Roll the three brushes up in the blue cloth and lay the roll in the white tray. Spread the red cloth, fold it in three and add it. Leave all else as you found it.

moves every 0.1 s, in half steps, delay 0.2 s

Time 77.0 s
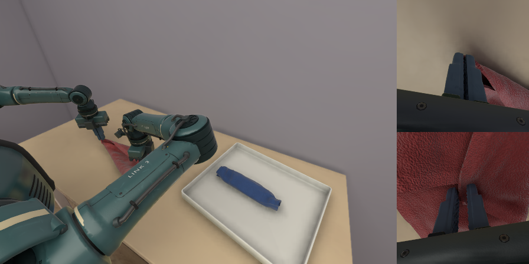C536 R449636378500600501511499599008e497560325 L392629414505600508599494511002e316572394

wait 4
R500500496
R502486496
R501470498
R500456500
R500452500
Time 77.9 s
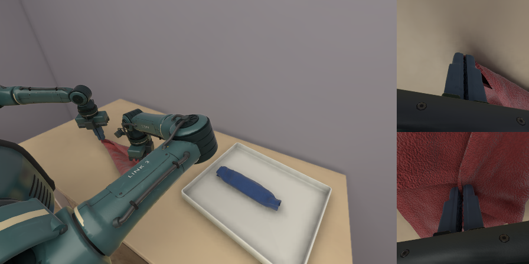C536 R449635377500600500511500599004e498559324 L392629414505600508599494511002e316572394

R500456500
R501464498
R500480500
hold
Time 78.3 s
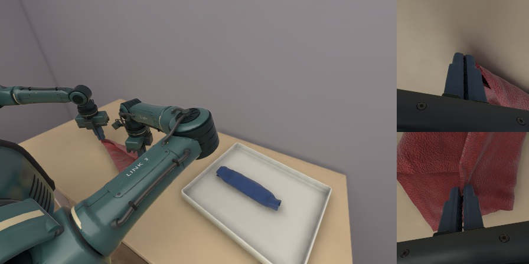C536 R449626377500600500511500599004e498555323 L392629414505600508599494511002e316572394

hold
hold
R515484507503504497500 L513480506502512501500
R528464515508508497500 L526458514504524500500
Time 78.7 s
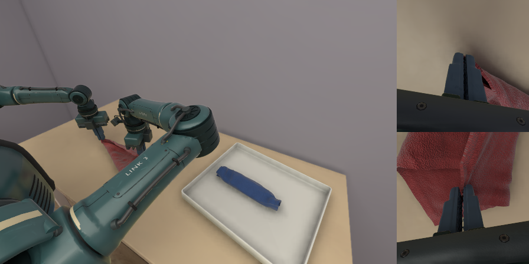C536 R449623377500600500511500599004e498553323 L392629414505600508599494511002e316572394

R540446523511514494500 L542438519508536502500
R549438527514516493500 L549426523510546502500
R553434529514518493500 L553422524512548503500e550464516
R556430530517518492500 L553420524513548501500e547462513
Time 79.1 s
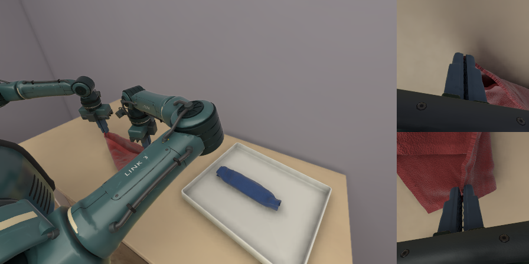C536 R455614381504600507518493598004e499550320 L399619417506599511599495490002e321569396

R556430530517516492500 L553422524511548501500e546466510
R556432530517516492500 L554424527513548501500
R558434531519514491500 L558424531518540499500
R557434533521512492500 L560426532523530497500
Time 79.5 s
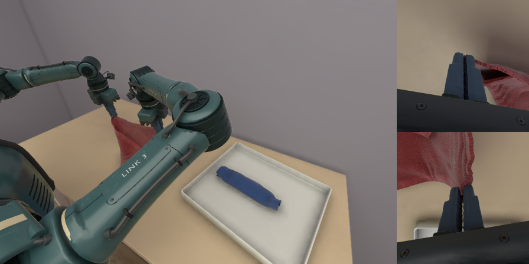C536 R467599388510598518530480593004e501543315 L410601422509598516589499455002e332562399

R559434534523512493500e504474478 L561426535528526497500
R559434534522512490500 L563428536528526495500
R559432534522510490500 L563428536528526495500
R558434531521510492500 L561430535526524496500
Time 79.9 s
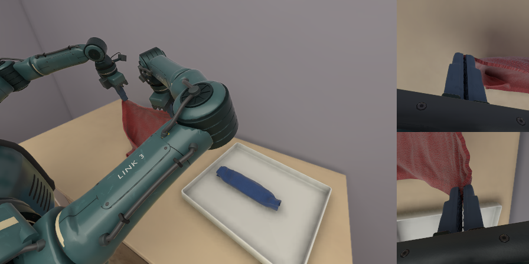C536 R480584395518593532537463585004e503537310 L424585429516594530576508435002e343555400

R560434532523512493500 L563426536526524496500e544466490
R556438530521510492500 L559430534526524496500e541468488
R544450525517508492500 L547444526521520497500
R529466518513506495500 L536462519517514497500
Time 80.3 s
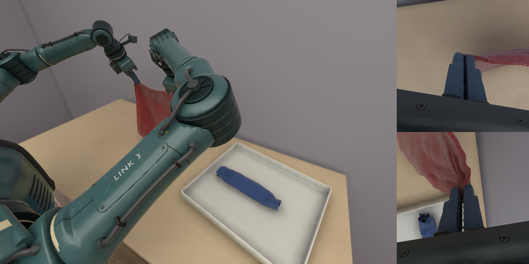C536 R493570402526585545541448575004e503534307 L437569437525586544563520425002e353548399

R516482509 L519480511
hold
R500500500501500498500
hold
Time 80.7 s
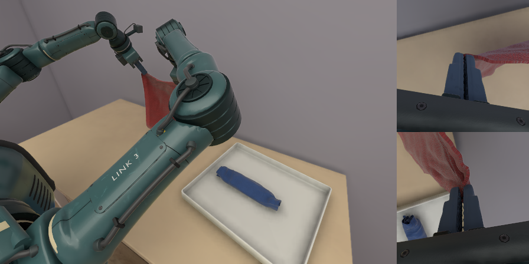C536 R499564405530581550542442569004e502533307 L444561441530581550557527423002e359545397

hold
hold
hold
hold
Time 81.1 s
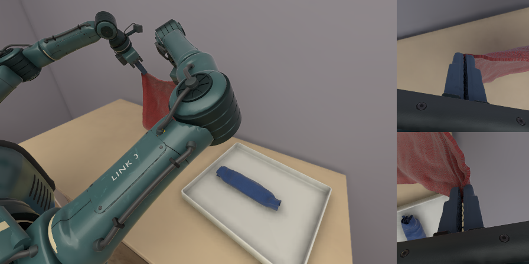C536 R499564405531581550542441569004e502533307 L444562441530581550557526423002e359545397

L498502499
hold
hold
hold
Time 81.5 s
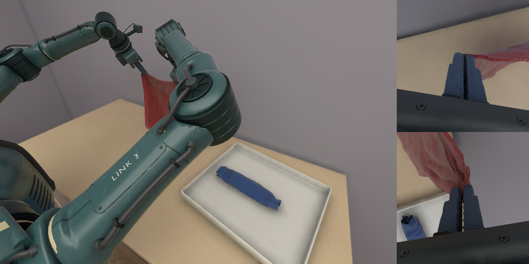C536 R499564405531581550542441569004e502533307 L443562440530581550557526422002e359545397

hold
hold
hold
hold
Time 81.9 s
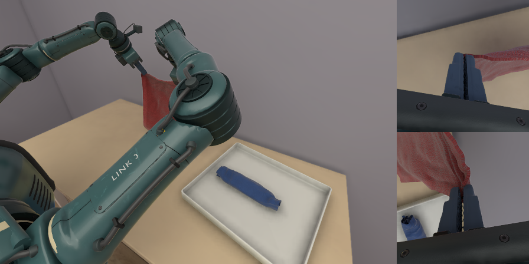C536 R499564405531581550542441569004e502533307 L443562440530581550557526423002e359545398

hold
hold
hold
hold
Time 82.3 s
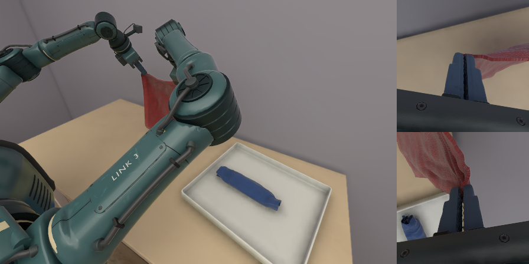C536 R499564405531581550542441569004e502533307 L443562440530581550557526423002e359545398

hold
hold
hold
hold
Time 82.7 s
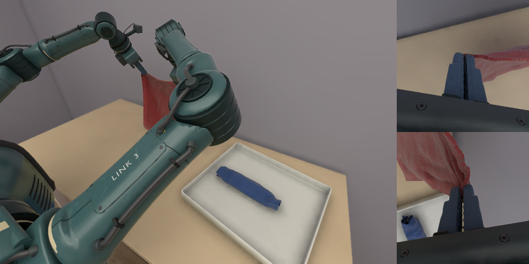C536 R499564405531581550542441569004e502533307 L443562440530581550557526423002e359545398

hold
hold
R496522494497500503500 L496522494498502504500
R492546488493500506500 L492548488495504506500
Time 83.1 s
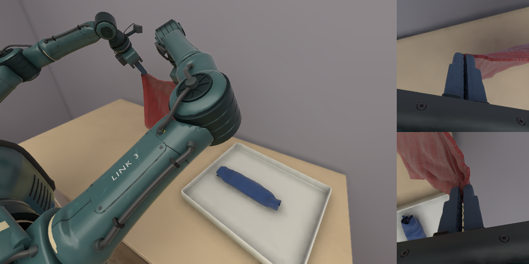C536 R499564405531581550542441569004e502533307 L443562440530581550557526423002e359545398

R489570480490500507500 L487572481491506509500
R483584470487502509500 L480584471489506510500
R475586458485502509500e518518489 L474586457488510512500e469528510
R471580449487500509500e521514483 L469582448490514513500
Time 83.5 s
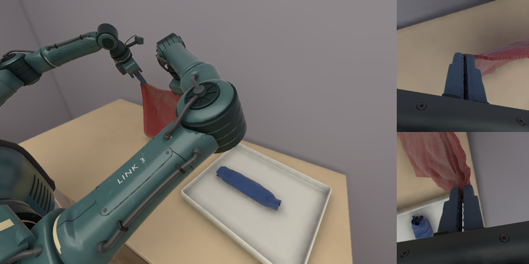C536 R497575402527585545544447572004e505535306 L441573437527585545554526420002e357549399

R465574442488500508500 L463576441491516514500
R462572439488500508500 L463576437491516516500
R460572438488500508500 L461572436489516515500
R459572435487500509500 L460574433490516513500
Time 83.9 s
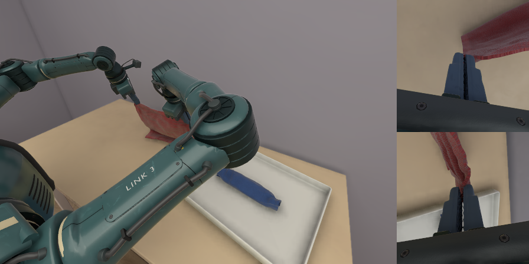C536 R490593390522590537547457577004e509539303 L434591426523590537543525413002e349555401

R461570436487500509500 L460570433490516513500
R459570435485500509500 L458570432490516513500
R458566432486500507500e507512494 L457566432490516513500
R456562429488498508500 L456564429490516513500e477516498
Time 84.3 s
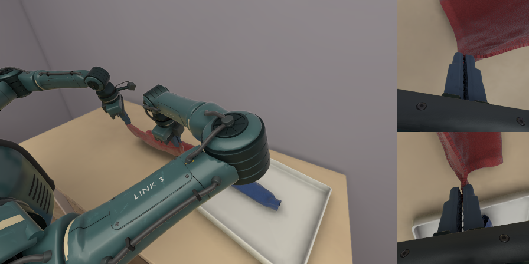C536 R481609376517595528550468580004e513544300 L426607411517595528530522407002e342561401

R454560428487500509500 L455562426488518512500
R457560430487500509500 L456560429488516512500
R458556432487500509500 L457554432489516510500
R460544438488500508500 L459544435490514508500
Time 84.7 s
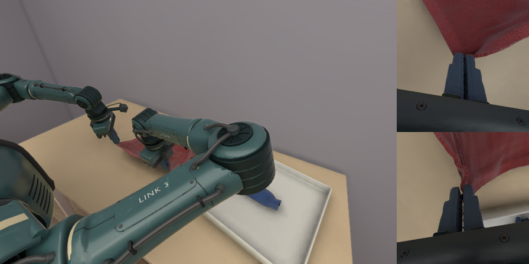C536 R472622360511598518551479583004e515547298 L416621395512598518516516403002e337566401

R464534444491500505500 L465534442492514507500
R468526450494500504500 L468526450495512506500
R472520452494500504500e499502502 L469520453496512505500
R472518452 L469516453496512505500
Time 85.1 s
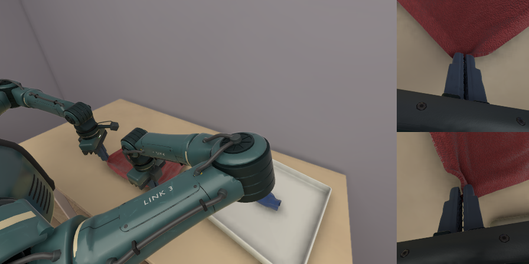C536 R464632347507599511552487584004e516552299 L408631382507599511505511401002e333570400

R473514459497500503500 L471514458497510503500
R476512465497500503514 L476512465497508503516e492502498
R488506479 L486508478e496496500
R497502492
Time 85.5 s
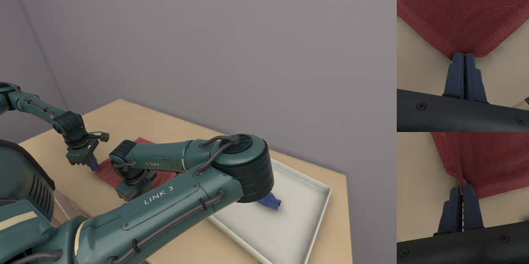C536 R458635337505600508552491585004e516553299 L401634372505600508497508400003e331573400

hold
hold
hold
R501484498497500501500 L496482498497490501500
R502468496495500502500 L494464499495478502500
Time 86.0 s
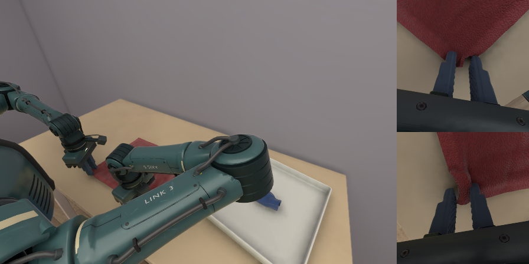C536 R457636335504600507552491585018e516554299 L400635371505600508496508400018e330572400

R507462503 L499458511495462502500
R516466518497500503500 L509462524495444502500
R525470536 L525468542495426502500
R531472552497500503500 L537474559496414500500
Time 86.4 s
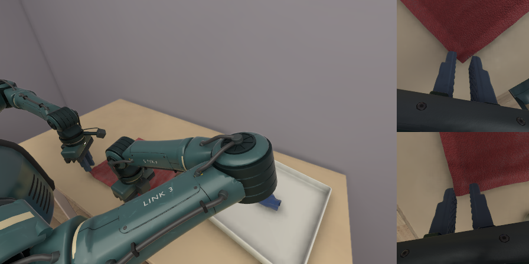C536 R457630335503600505552494585018e517551297 L399629371503600505512505401018e330570399

R536474561496500500500 L542476566496408500500e526486505
R538476566496498500500 L544476567497406501500e532482506
R537478568497498501500 L543478564497406501500e532488506
R537480568497500501516 L545480565497406501516e537492506
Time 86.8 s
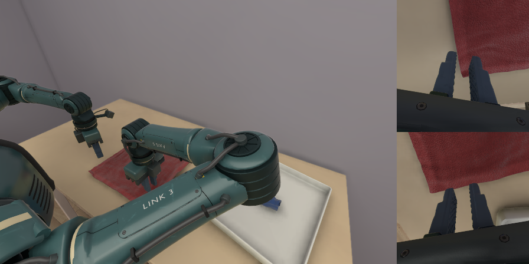C536 R464624346501600502552497585018e517550296 L406622383500600502568501427018e333567400

R536484570 L545484565498406499500e540494505
R535488571499500502500 L547490561500406500500e542492504
R535492573 L546494558500406500500e545492503
R535494573 L548496557502406501500e546492501
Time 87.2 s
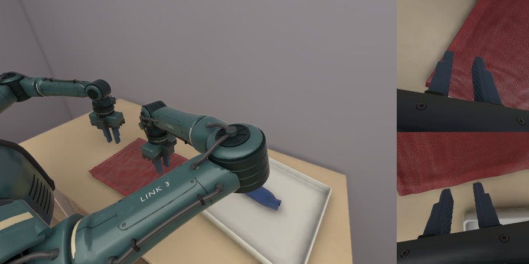C536 R472619361500600500552500586031e514550301 L416618397500600499600500490030e342565402

R531496571501500498500 L548498557502406501500
R528498568 L546498554502412501500
R523498555 L535498543503430499500
R517498539 L526498530501450498500
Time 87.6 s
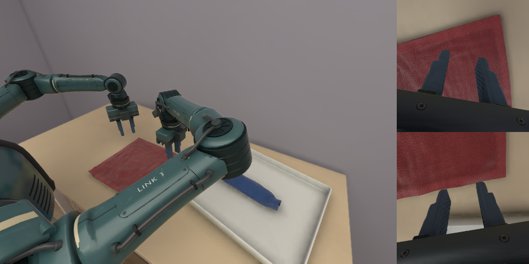C536 R479618377499600500552501586034e510552310 L427617410500600499582501558034e352563402

R510498522 L515498516500472500500
hold
hold
hold
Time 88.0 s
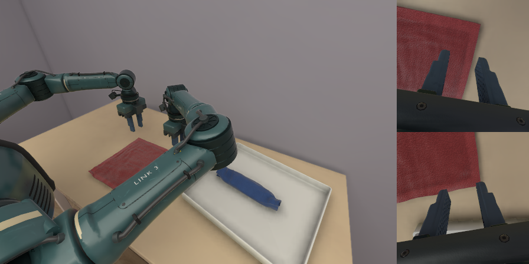C536 R483617386500600500552500586034e505554315 L433616417500600499552501585034e359564402

R503516503 L500518504
R505536509 L504536511
R507554514 L506554516501500498500
R507562514 L506562516e511520501
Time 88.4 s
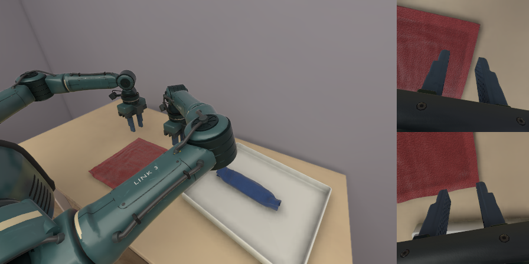C536 R483618387500600500552500586034e505555316 L433617417500600500552500585034e360564402

R506560511e491524516 L505560513e508518502
R506552507e494522513 L504550506502498501500e507524499
R501542503e497520507 L501544503e503522497
R500536500500500500500 L500536500500500500500
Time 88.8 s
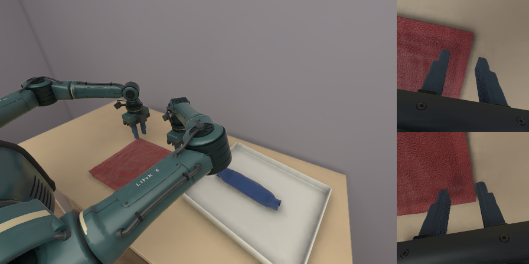C536 R485631389500600500552500586034e504561319 L434630420500600500552500585034e361569402

R500518500 L500518500
hold
R500508500
R500508500500500500466 L500506500500500500466
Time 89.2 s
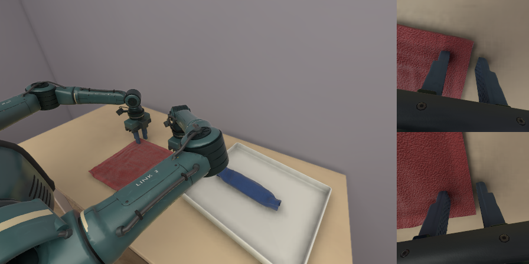C536 R485637390500600500552500586034e503564320 L434636421500600500552499586034e362573402

hold
hold
hold
hold
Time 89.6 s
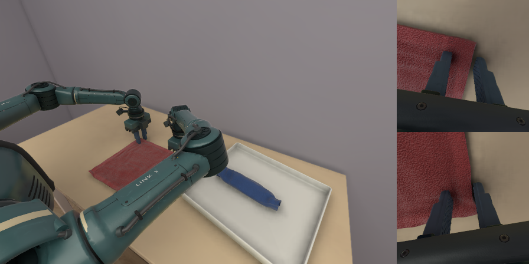C536 R484637390500600500552500586023e503564320 L434636421500600500552500586025e362573402

hold
hold
hold
hold
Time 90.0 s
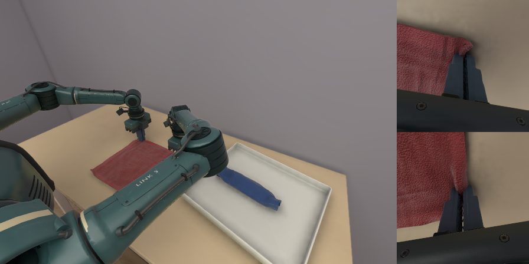C536 R485637390500600500552500586004e503564320 L435636421501600500552499586003e362573402

hold
R497486492 L493484492499500502500
R490464482501500498500 L487462481
R481446469509500495500 L480446467506500496500
R474440457516500490500 L474440457515500491500
R469452448522500486500 L469452448521500488500
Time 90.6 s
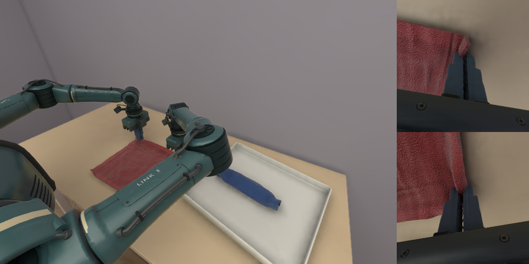C536 R483632387501600501552499586004e505562318 L433631418501600501552499585003e360571402

R464472444524500487500 L465472442522500486500
R463498441524500487500 L464498439524500487500e442490497
R461518440524500487500 L464518439524500487500e453498496
R463534446518500490500 L467534443517500488500e467510496
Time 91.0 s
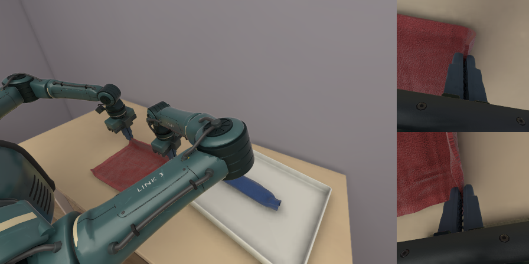C536 R476624376511598518551479584004e511551308 L425623406510598517551480584003e347566402

R471542454511500494500 L472542452510500493500
R478542466 L479542464505500498500
R485538475503500499512 L485538475503500499514
R491522485 L491524487
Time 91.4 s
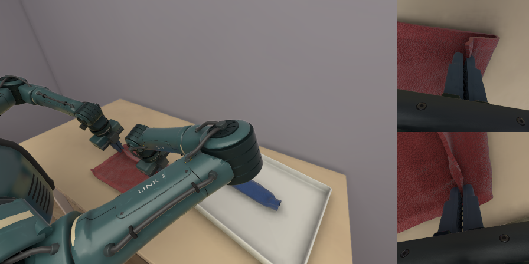C536 R469632364518594529549466580004e513550304 L419630395517594529549467581003e339567401

hold
R500500500
hold
L500500500
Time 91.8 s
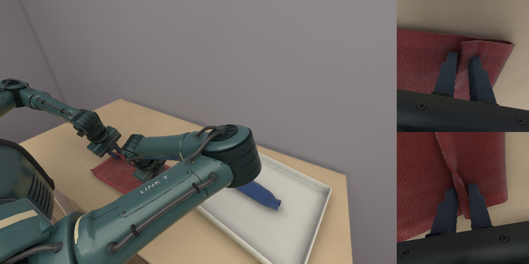C536 R468636362518594530549465580016e513553305 L417634393517594529548466581017e338570401

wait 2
R493484490494500504500 L494484489494500504500
R484468477485500509518 L487466476486502507518
R479460464482500511500 L481458465482502510500
R474458455479500512500 L474458455479500512500
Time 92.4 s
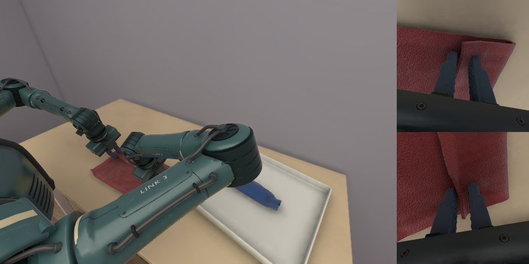C536 R467633360516595526549469581016e513552305 L416632391516595526549470582017e338570401

R467460443475500515500e499474482 L467458443475500515500
R459460435473500516500 L460460433473500516500e493476497
R465466442477500511500 L465466442478500514500
R475476458482500510500 L475476460484500510500
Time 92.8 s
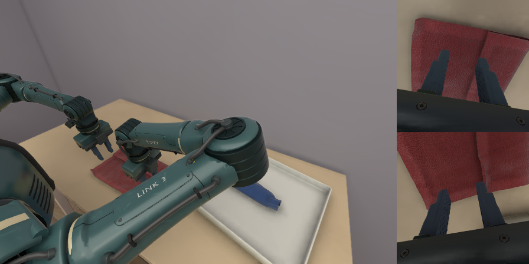C536 R460624349506599510552488585034e514547301 L410623380506599510552488585035e336565401

R488490479 L488488479491500505500
R496498494
hold
hold
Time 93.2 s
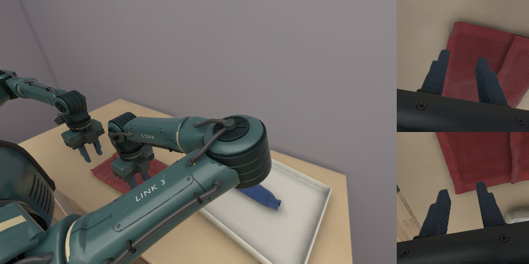C536 R456620342500600500552500586034e514545299 L405618372500600500552500585035e336562400

hold
R496522494 L496524494
R491546487 L492548488
R491560487 L491562487499498502500
R490566489 L492566488
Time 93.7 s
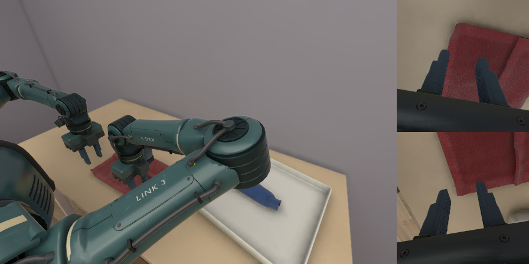C536 R455623341500600499552500585034e514546300 L405622371500600500552500585035e336563400

R493560492 L495560491
R497546497 L497546497
R500526500 L498526499
hold
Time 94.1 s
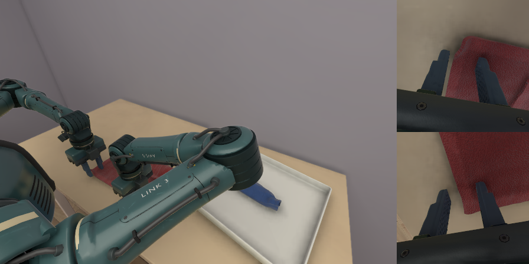C536 R453636339500600499552500585034e514553304 L403635369499600499551501586035e336570401

hold
R502504501499500502500
R502504501499500502466 L500502500500500500466
hold
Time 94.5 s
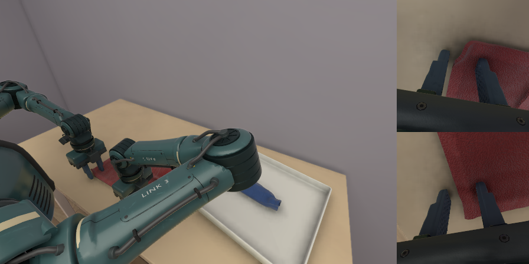C536 R453638339501600500552500585034e513555305 L403637369500600500551500586034e336572401

hold
R500504496
hold
hold
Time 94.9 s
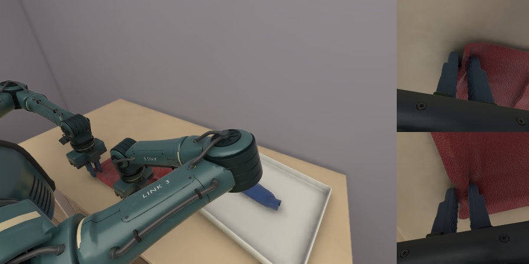C536 R454638339500600501552499585010e514555304 L404637370500600500551499586009e336572401

hold
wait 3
R505486504e499486497 L504484506
R510466511 L509464515497500501500
R518452524495500502500 L516448527494500504500
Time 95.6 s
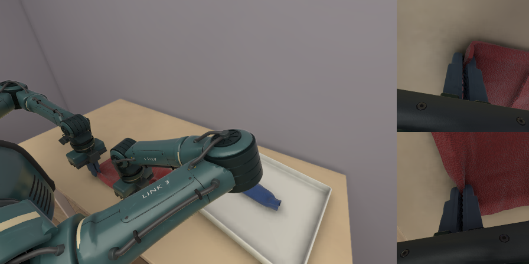C536 R454637339500600500552500585003e514555304 L404637369500600500551500586004e336572401

R524446533489500506500 L521442536490500507500
R530450545482500510500 L526448545485502509500
R532460550480500511500 L529460551482502511500
R533478553479500512500 L532478554478500514500e540492505
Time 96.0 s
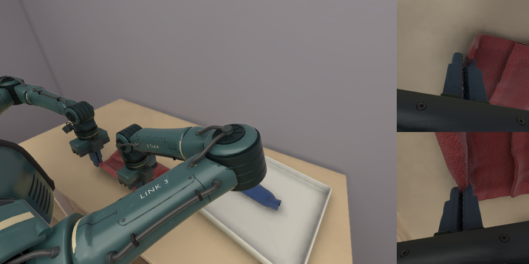C536 R457628344498600496552505585003e514550302 L407627375498600496551505586004e337567401

R535496553479500512500 L534494555478500514500e548500505
R535514553479500512500 L534514555481500513500e551512504
R533528553480500511500 L532528554483500512500e556518502
R529536546486500507500 L526536549488500508500
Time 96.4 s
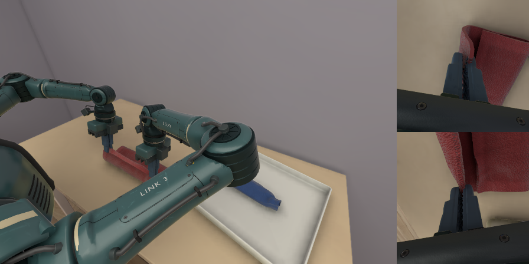C536 R464623355488597481550523583003e512553306 L414621386488597480551523583004e345566402

R524540538 L521538540494500504500
R518536528498500499500 L517538530
R515532520500500500513 L511534523502500501512
R508520510 L505522513
